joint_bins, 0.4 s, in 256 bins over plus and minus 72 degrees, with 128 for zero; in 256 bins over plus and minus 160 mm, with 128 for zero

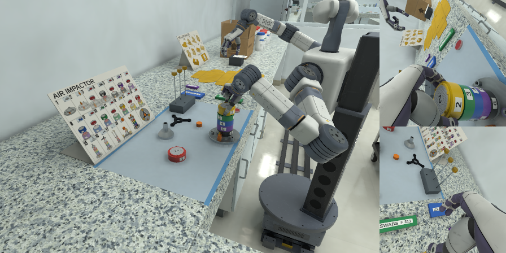R joints 108 20 -79 84 104 -72 2, 539 51 262, 0 -1 -100, 41 91 -1, 63, tips 15 8 124, 24 86 125, 6 86 125, -10 40 66, -22 39 59. L joints 116 134 -84 129 120 -80 -67, 265 457 146, 41 13 -90, -49 86 -10, 67, tips 15 -6 125, 23 -88 126, 6 -88 125, -10 -43 56, -22 -42 51. Torso joints 548. Base. Camera -247 1220 567, 60 -63 -49, -72 -69 0

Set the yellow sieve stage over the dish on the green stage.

128 128 128 128 128 128 128 168 128 128 128 128 128 128 128 128 128 128 128 128 128 128 128 128 129 127 128 127 129 127 177 128 143 129 129 123 128 128 119 129 128 128 128 128 128 128 128 128 128 128
